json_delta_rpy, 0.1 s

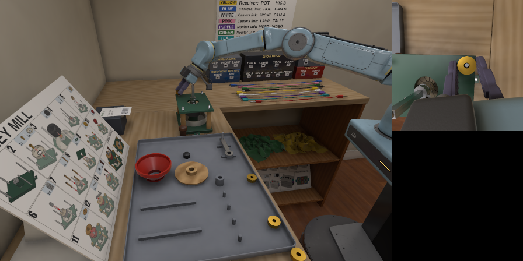R 854 -167 122, 56 27 -78, 43 -90 0, 27. Camera 710 713 451, 8 -86 -50, -100 -9 0

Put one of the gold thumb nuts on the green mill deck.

{"arm": {"position": {"x": 0.0, "y": 0.0, "z": 0.5}, "rotation": {"roll": -0.2, "pitch": 0.1, "yaw": 0.3}, "grip": 0.32}}
